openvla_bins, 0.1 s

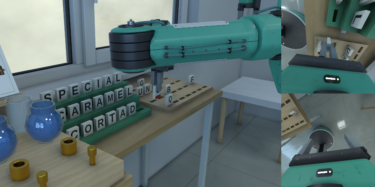R 498 -325 1315, -2 95 32, 78 -19 60, 110. L 60 -23 1045, -2 95 32, -79 -21 58, 11. Base. Camera 369, 2 -95 -32

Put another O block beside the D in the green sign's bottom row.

128 128 128 128 128 128 255 116 133 116 128 128 128 0 128 128 128
